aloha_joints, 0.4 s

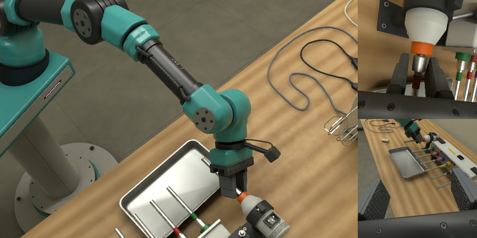R joints 22 3 121 84 51 30, 486 -303 289, 74 64 -21, 68 -67 31, 94. L joints -12 67 43 19 46 -13, 887 16 93, 37 -60 -71, -29 -80 52, 27. Camera 1069 -340 978, -37 43 -82, 85 51 -11
[-0.208, 1.171, 0.745, 0.329, 0.800, -0.218, 0.29, 0.392, 0.056, 2.109, 1.466, 0.890, 0.524, 1.00]

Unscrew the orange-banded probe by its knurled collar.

[-0.296, 1.118, 0.988, -0.355, 0.582, 0.147, 0.29, 0.392, 0.056, 2.109, 1.466, 0.890, 0.524, 1.00]
